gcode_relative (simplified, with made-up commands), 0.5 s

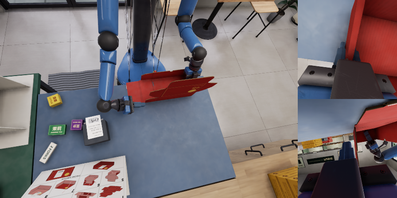R 608 -138 54, 2 92 -40, -100 2 0, 0. L 495 201 25, 36 0 -93, -1 -100 0, 13. Base. Camera 821 -233 843, -29 17 -94, 19 98 11

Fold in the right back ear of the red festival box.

T1 G91 G1 X-48.0 Y37.2 Z-15.1 A-0.4 B0.1 C0.5 S0.0
T2 G91 G1 X0.0 Y0.0 Z0.0 A0.0 B0.0 C0.0 S3.4
